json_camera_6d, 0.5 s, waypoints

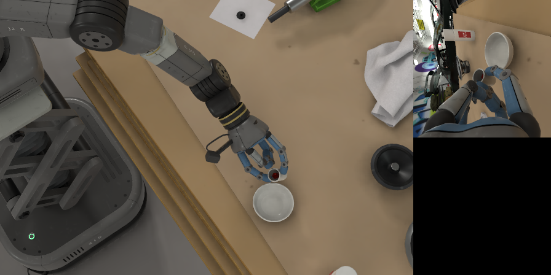R 136 70 1284, 58 80 18, 28 -40 87, 0, tips 0 23 80, 17 0 125, 0 -5 97, -17 0 125. Camera 2084, 0 -36 -93
{"arm": {"position": [0.136, 0.070, 1.284], "rotation": [-0.768, 0.452, 0.455, 0.279, -0.403, 0.871], "gripper": 0.000, "thumb": [0.000, 0.023, 0.080], "index": [0.017, 0.000, 0.125], "middle": [0.000, -0.005, 0.097], "ring": [-0.017, 0.000, 0.125]}}

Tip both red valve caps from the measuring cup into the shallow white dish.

{"arm": {"position": [0.151, 0.118, 1.264], "rotation": [-0.546, 0.204, 0.812, 0.610, -0.568, 0.553], "gripper": 0.000, "thumb": [0.000, 0.024, 0.086], "index": [0.000, 0.000, 0.117], "middle": [0.000, -0.013, 0.086], "ring": [0.000, 0.000, 0.116]}}
